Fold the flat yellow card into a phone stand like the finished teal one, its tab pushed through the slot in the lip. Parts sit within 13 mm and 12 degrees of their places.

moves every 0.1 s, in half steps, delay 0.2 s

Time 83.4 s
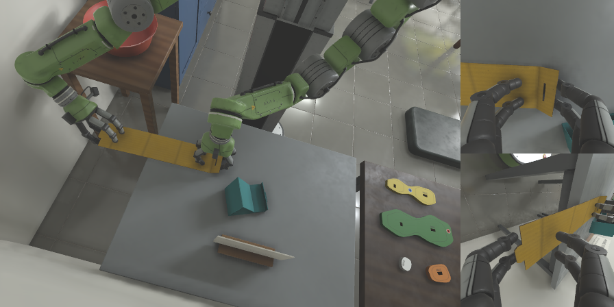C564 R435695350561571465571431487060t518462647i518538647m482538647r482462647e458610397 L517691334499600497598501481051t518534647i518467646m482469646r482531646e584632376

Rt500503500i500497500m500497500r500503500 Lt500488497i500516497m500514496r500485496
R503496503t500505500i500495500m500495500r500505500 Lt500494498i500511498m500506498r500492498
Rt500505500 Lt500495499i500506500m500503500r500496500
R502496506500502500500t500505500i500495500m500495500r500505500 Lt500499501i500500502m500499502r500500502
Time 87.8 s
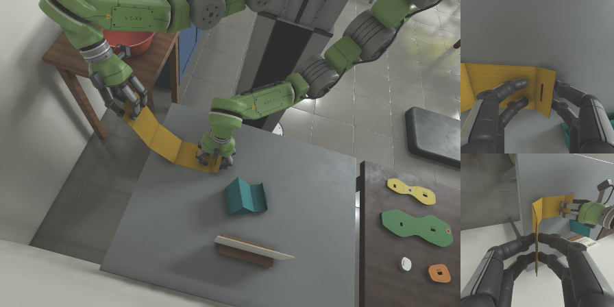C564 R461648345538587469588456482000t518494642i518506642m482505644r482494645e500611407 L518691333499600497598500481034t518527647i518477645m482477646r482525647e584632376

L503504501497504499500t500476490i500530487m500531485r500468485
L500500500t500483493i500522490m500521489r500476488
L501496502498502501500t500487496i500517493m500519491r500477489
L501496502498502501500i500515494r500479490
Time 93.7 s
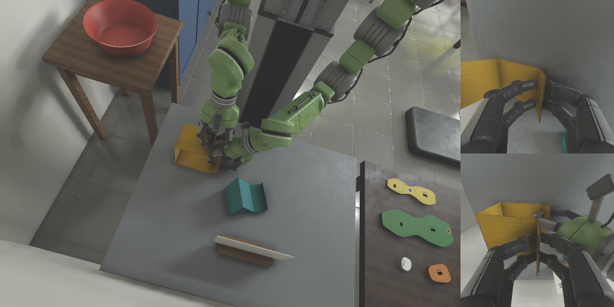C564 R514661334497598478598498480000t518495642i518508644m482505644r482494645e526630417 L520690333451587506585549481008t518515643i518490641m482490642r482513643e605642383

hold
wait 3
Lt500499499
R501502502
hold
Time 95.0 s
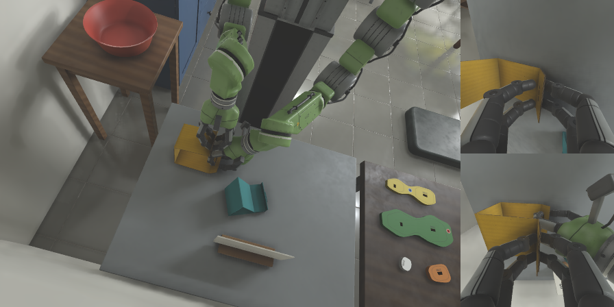C564 R514661334497598479598499480000t518495642i518508644m482505644r482494645e526630417 L520689333451587506585549481008t518514642i518490641m482490642r482513643e605642383

L522476497499500503500
L531464498499498503500
R503504501 L544450505495496504500
R503510501499500503500 L552440513491496505500t500503502i500495502m500494502r500504501
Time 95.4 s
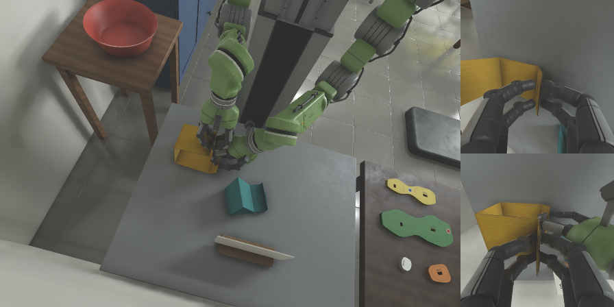C564 R514661333497598479598499480000t518495642i518508644m482505644r482493645e526630417 L524684332450586505584550481008t518514642i518490641m482490642r482513643e608642384

R503516501499500504500 L560434516489496506500t500506503i500491504m500491503r500506502
R504522501499500504500 L563432520487494506500t500507504i500490505m500490504r500507503
R504528501499500504500 L567438520487494504500m500493503r500506503
R503530501500500506500t501510495i500477486m500468476 L569448520485494500500t501503502i500495502m500495502
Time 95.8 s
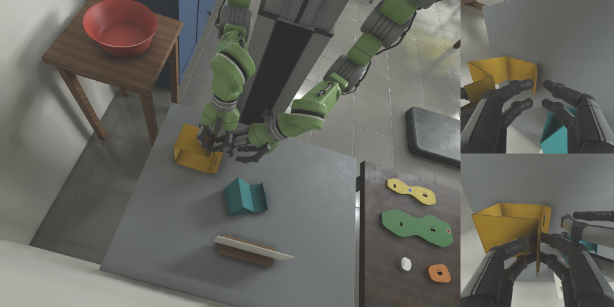C564 R515664333495598479598501480000t518496642i518508644m482505644r482494645e526631417 L534672334446584498583552480017t518518644i518484644m482484644r482517644e614642391

R500530500501500510500 L567458518487494500500
R498530501502500512500 L564466517487492500500t500501500r500501500
R495534504502500514500 L550476513491494499500t500501500r500501500
R493534504503500516500t500508496i500476485 L532486509495496497500
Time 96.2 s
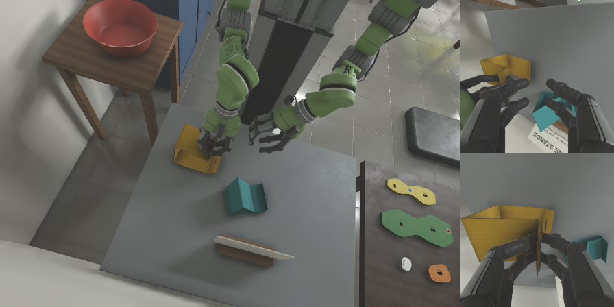C564 R515670333489597481598507480000t518496641i518508644m482505644r482494645e526634418 L549662338445583486583552479027t519522647i518479646m482478647r482522647e624641402

R492532502503500516500 L514494504
R492530502502500514500 Le498512501
R493524504502500512500
R495514504501500508500
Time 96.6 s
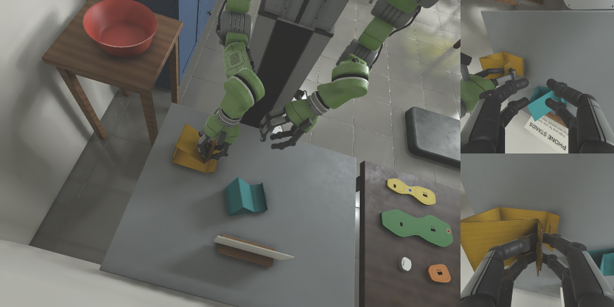C564 R513677334477596483596519480000t518496641i518508644m482505644r482494645e527636419 L555659339447583482584550480028t518522647i518478647m482478647r482522647e628640408

R499506503 L501498502
L501498502498500501500
hold
Rt500507497i500476484m500467475r500527485
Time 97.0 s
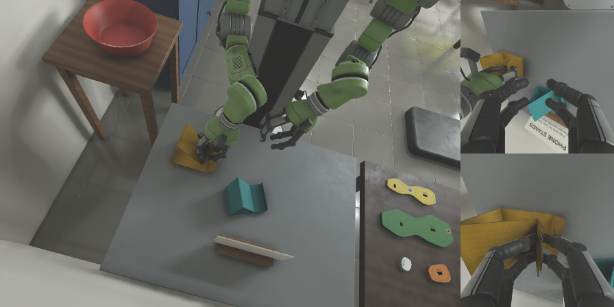C564 R512680334472595484595525480000t518496641i518508644m482505644r482494645e527638419 L555659339447583482584550480028t519522647i518478647m482478647r482522647e628641407

R500500500t500506498i500481489m500474483r500521490
Rt500502499i500493497m500490495r500508497
Rt500499500i500501500m500501500r500500499
R501498497t500499500i500501500r500499500
Rt500498500i500501499m500501499r500498500
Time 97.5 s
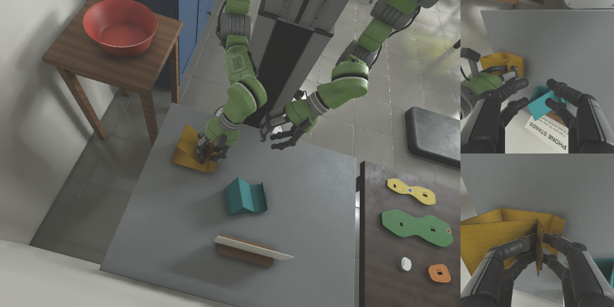C564 R512680334472595484595524480000t518496641i518509645m482506645r482493645e527638419 L555659339447582481584550480028t519522647i518478647m482478647r482522647e628641408

R503498497502500499500t500497500i500501499m500500499r500498500
R503500497502502499500t500492502i500506500m500506500r500492501
R506500498501504497500t500481504i500515501m500516500r500482501
R508502498501504497500t500470505i500519502m500525500r500477501
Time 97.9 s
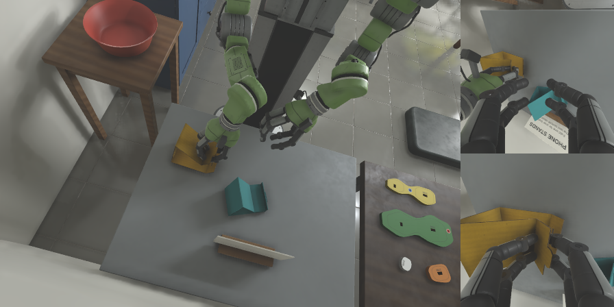C564 R512680333473595485595524480001t518494641i518511644m482510645r482491645e527638418 L555659339447582481584550480028t519522647i518478647m482478647r482522647e628641408

R508502498501504497500t500464503i500521502m500524501r500478501
R508502499501504497500t500468500i500515501m500516501r500485501
R506502500501504497500t500478498r500492500
R504504501501504497500t500498500
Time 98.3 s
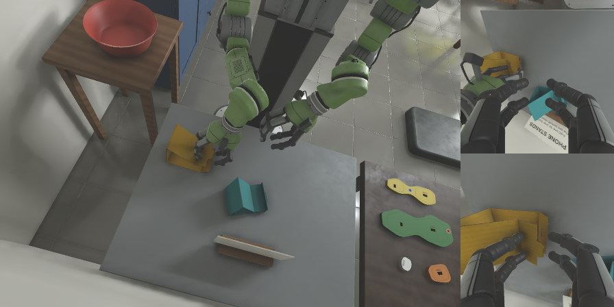C564 R514680333474596487595523478048t518465646i518529646m482531646r482470646e527637416 L555659339447582481584550480028t519522647i518478647m482478647r482522647e628641408

R504504501501504497500t500507501
R504504501501502496500t500516502
R504504499501502496500t500512500i500487498m500487498r500513498
R502504499t500519498i500474494m500473494r500527494
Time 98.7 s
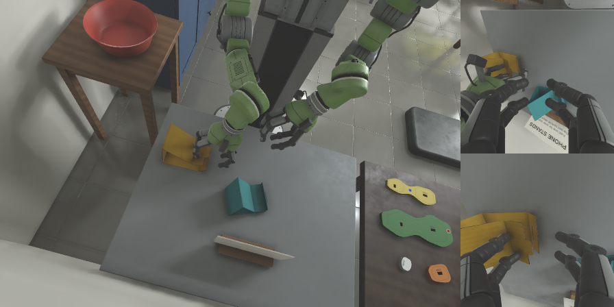C564 R515681332475596489594522475071t518450646i518537647m482538647r482462646e527637415 L555659339447582481584550480028t519522647i518478647m482478647r482522647e628641408

R503504501501502497500t500523495i500468490m500467490r500532490
R504506501501502496500t500499501i500511502m500511502r500489502
R504506501499500496500t500490502i500523505
R503506501499500496500i500528506m500527506r500473506
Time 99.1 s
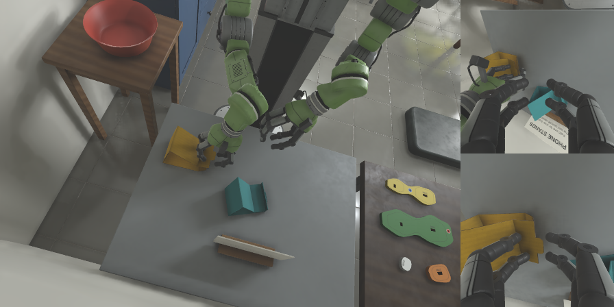C564 R516683332478597490595519474021t518475644i518512640m482512640r482488640e527636414 L555659339447582481584550480028t519522647i518478647m482478647r482522647e628641408

R503506501499500496500i500512501m500511501r500488501
R503506501i500503500r500496500
R503508501499500498500
R503510501i500499500r500501500
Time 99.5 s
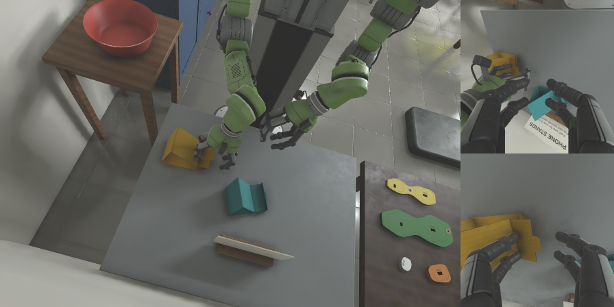C564 R516684332480597490595517474061t518462647i518539647m482538647r482462647e527637414 L555659339447582481584550480028t519522647i518478647m482478647r482522647e628641408

R501508502
R501506502
hold
hold
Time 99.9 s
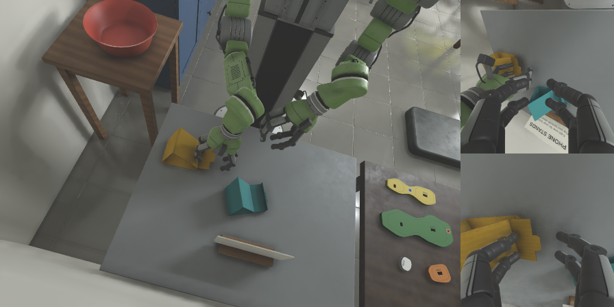C564 R517686332481598490595516474061t518462647i518539647m482538647r482462647e527637414 L555659339447582481584550480028t519522647i518478647m482478647r482522647e628641408

Rt501500500
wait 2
R501496502498496501500
R499492504498494501500t500501500
R496490506500492500500
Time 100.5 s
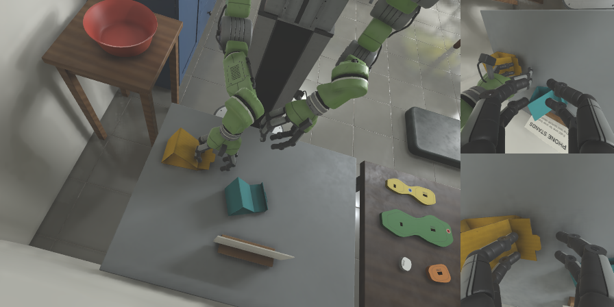C564 R517686332481598490595516474061t519462647i518538647m482538647r482462647e527637415 L555659339447582481584550480028t519522647i518478647m482478647r482522647e628641408

R491490505500492500500t499500500
R489494506499494498500
R487498506500496500500
R487498506500496500500
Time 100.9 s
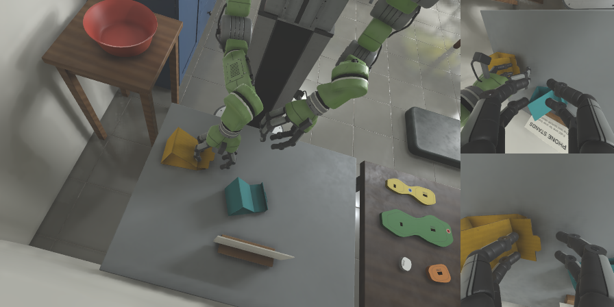C564 R516685332481597488596516479060t519462647i518538647m482538647r482462647e527637416 L555659339447582481584550480028t519522647i518478647m482478647r482522647e628641408

R489498506500496500500
hold
R499500503
hold
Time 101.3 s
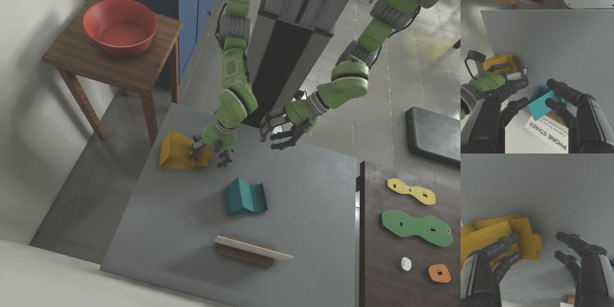C564 R513684333482598487597515482060t518462647i518538647m482538647r482462647e526638417 L555659339447582481584550480028t519522647i518478647m482478647r482522647e628641408

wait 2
R501498502501496502500t500506500i500494500m500494500r500506500 L508498504
R499496503501494504500t500511500i500489500m500489500r500511500 L518498503
R499494504502490506500t500512500i500488500m500488500r500512500 L528500502
R500492506502486508500t500512500i500487500m500488500r500512500 L534500502
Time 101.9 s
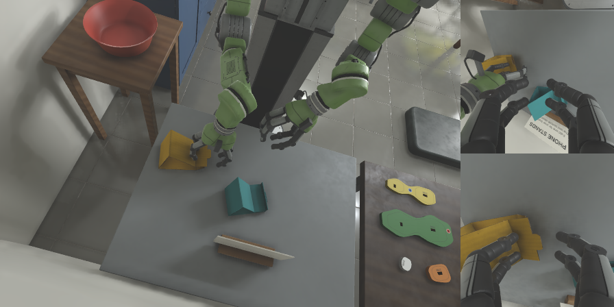C564 R513684333482598487597516483059t518463647i518538647m482537647r482463647e526638417 L555659339447582481584550480028t519522647i518478647m482478647r482522647e628641408

R498492507504486507500t500512500i500487500m500487500r500513500 L538500500
R496492506504488507500t500511500i500488500m500488500r500512500 L539498502
R495494504502488508500t500507498i500490497m500490497r500510497 L539500502
R495496504502488508500t500514494i500479491m500479491r500520491 L536500501
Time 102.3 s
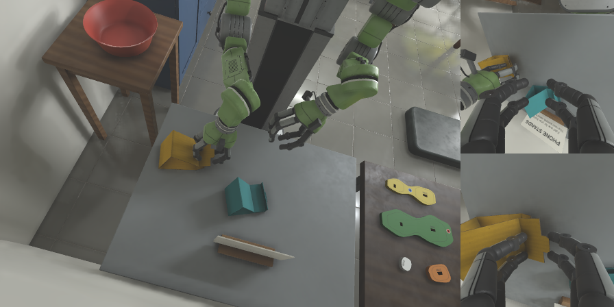C564 R512683334478597488597521492028t518478647i518523647m482523647r482477647e527638418 L562659339446582481584550479028t519522647i518478647m482478647r482522647e629640412

R495496504502492508500t500519490i500472484m500472484r500528484 L530500501
R494496502501496510500t500515493i500479489m500478489r500521489 L521500501
R494498502501500510500t500511496i500484493m500483493r500516493 L511500501
R494500500502500512500t500509497i500487495m500486495r500513495
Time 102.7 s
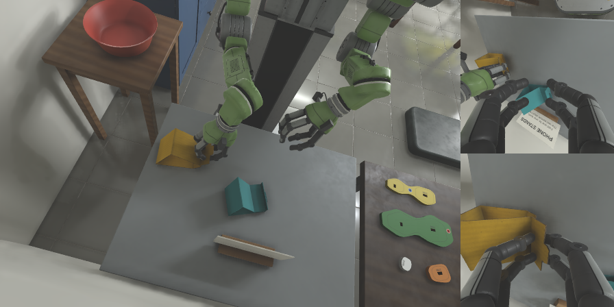C564 R511682335474596488596527500000t518492643i518506642m482507642r482493641e527638418 L569659339446582481584550479028t519522647i518478647m482478647r482522647e629639416

R494500500502500512500t500508497i500489496m500488495r500512496
R494500502500500515500t500506498i500492497m500491496r500509497 Le496508493
R492502502499500517500t500502499i500497499m500496498r500505499
R494502502500500519500t501500500i500501500m500499500r500501500
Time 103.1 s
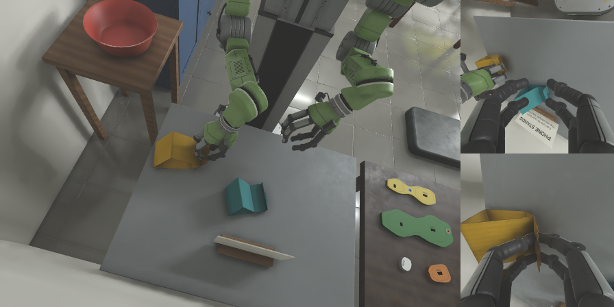C564 R509682335466593489594535501000t518492644i518505643m482506643r482493643e527638417 L571659339447582481584550479028t519522647i518478647m482478647r482522647e629639417

R494500502500502519500t500498501i500503501m500502501r500499501
R496500501500500519500t500497501i500504501m500503501r500496501
R496504501500500515500t500497501i500504502m500504501r500495502
R496506501499500511500t500499501i500502501m500501501r500498501
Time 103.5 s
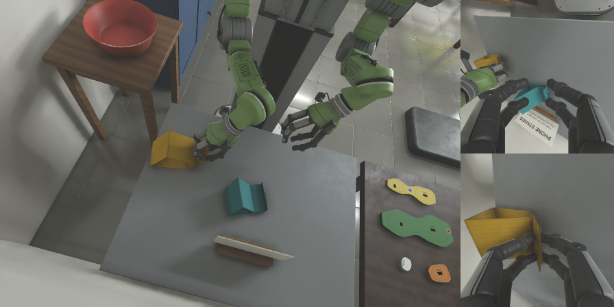C564 R508682335453588489588547501001t519491644i518508644m482508644r482492644e527639417 L571659339447582481584550480028t519522647i518478647m482478647r482522647e629639417

R496508501i500500501
R499510503t500502500i500498500m500497500r500503500
R499510503m500498500r500502500
R499508503t500501500i500499500m500499500r500501500
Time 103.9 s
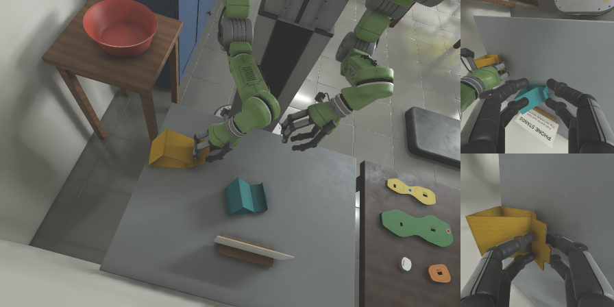C564 R507683335446583489584554501007t518488646i518511645m482511645r482489645e528640417 L571659339447582481584550480028t519522647i518478647m482478647r482522647e629639417

R498506501i500501500r500499500
R500506500t500499500m500501500
Ri500502501r500498501
R501500502
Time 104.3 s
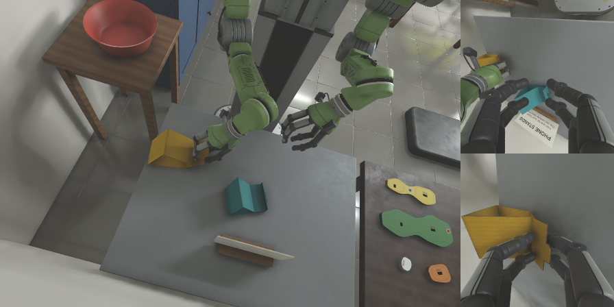C564 R506685335446583489584554501005t518489646i518510645m482511646r482490645e528640418 L571659339447582481584550480028t519522647i518478647m482478647r482522647e629639417

Rt500500501
Rt500498500i500502500m500501500r500498500
hold
Rt500498500
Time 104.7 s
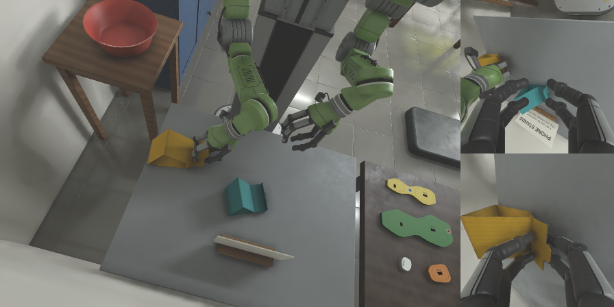C564 R506686335446584489584554501008t518488646i518512646m482512646r482489646e528640418 L571659339447582481584550480028t519522647i518478647m482478647r482522647e629639417

hold
Rt500499501i500501501m500502501r500499501
Rt500503501i500497501m500497501r500503501
R498496501502504499500
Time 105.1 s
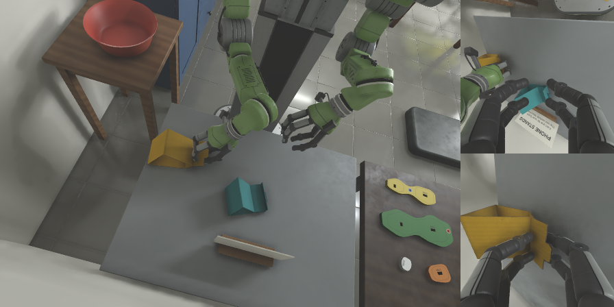C564 R506686335446584489584554501011t518486646i518513646m482512646r482487646e528640418 L571659339447582481584550480028t519522647i518478647m482478647r482522647e629639417

R496494499504506499500t500505500i500495500m500495500r500505500
R496492499504508499500t500501500i500494500m500494500r500506500
R494490500504508499500i500494500m500499500r500506500
R492490501504510499500t500504499i500495498m500495498r500505498
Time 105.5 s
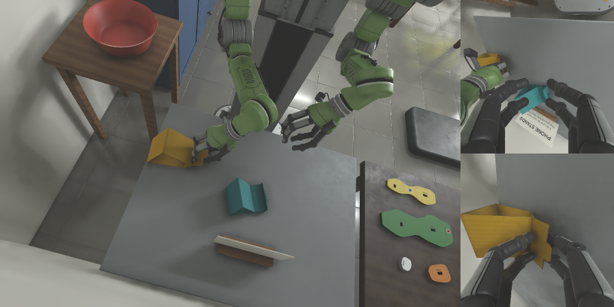C564 R506685335446584492584554499005t518489647i518510647m482511647r482490647e528640415 L571659339447582481584550480028t519522647i518478647m482478647r482522647e629639417

R494492500504510499500t500514493i500483490m500482490r500517490
R496494499t500522488i500473482m500469481r500528482
Rt500524486i500469479m500467478r500531479
R499498503499502498500t500522487i500471481m500469480
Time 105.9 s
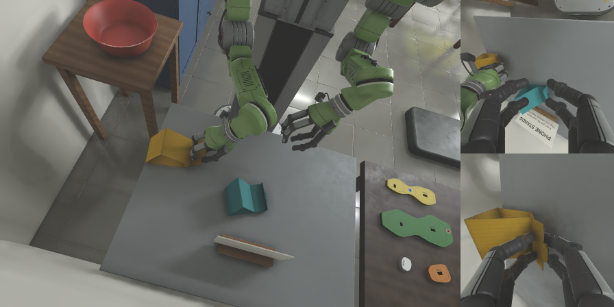C564 R504683335447585497585553495000t518491646i518506646m482508646r482493646e528639412 L571659339447582481584550480028t519522647i518478647m482478647r482522647e629639417

R499492503501502496500m500470481
R494480502501500489500t500521488
R490466503498500482500
R486456502498500473500
